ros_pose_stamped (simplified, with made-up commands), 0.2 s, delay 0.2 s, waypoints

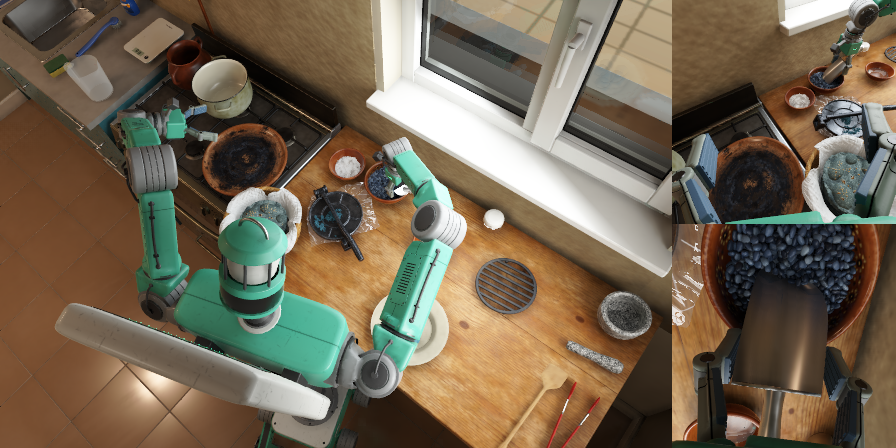R 655 -142 94, 11 1 -99, 86 -51 9, 71. L 527 384 394, 58 -69 -43, -71 -69 13, 116. Base. Camera -206 -415 1556, 40 25 -88, 35 -93 -11
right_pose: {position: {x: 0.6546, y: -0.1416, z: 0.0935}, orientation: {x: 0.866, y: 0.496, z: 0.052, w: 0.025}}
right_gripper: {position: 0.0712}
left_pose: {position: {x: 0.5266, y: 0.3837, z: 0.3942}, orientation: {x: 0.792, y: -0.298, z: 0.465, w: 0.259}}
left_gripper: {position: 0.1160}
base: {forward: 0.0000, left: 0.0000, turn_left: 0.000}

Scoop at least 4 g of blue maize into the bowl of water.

right_pose: {position: {x: 0.6535, y: -0.1442, z: 0.0875}, orientation: {x: 0.853, y: 0.480, z: 0.198, w: -0.049}}
right_gripper: {position: 0.0614}
left_pose: {position: {x: 0.5270, y: 0.3846, z: 0.3936}, orientation: {x: 0.793, y: -0.298, z: 0.465, w: 0.259}}
base: {forward: 0.0000, left: 0.0007, turn_left: 0.000}
